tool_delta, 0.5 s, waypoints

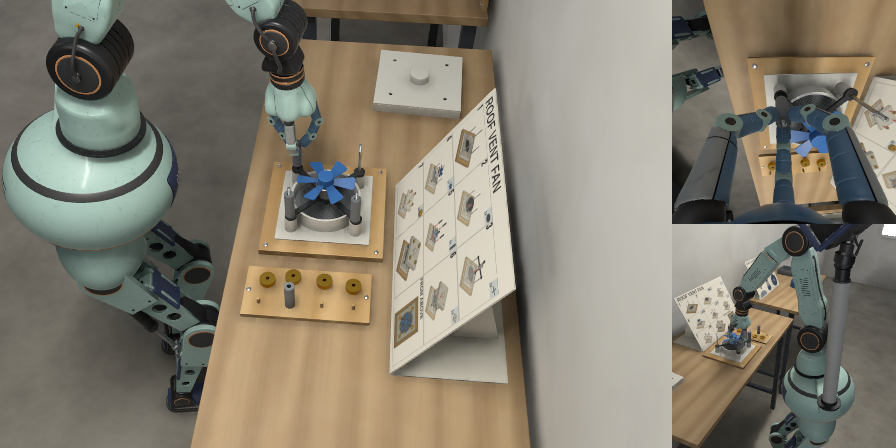R -61 950 991, 7 100 -1, 82 -7 -57, 12, tips 0 -15 146, 13 6 145, -11 6 146. Base. Camera 1071, 1 77 64, 100 -1 0

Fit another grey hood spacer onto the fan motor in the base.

R499499510500500500489t500508497i494496497m506494496 B500500500
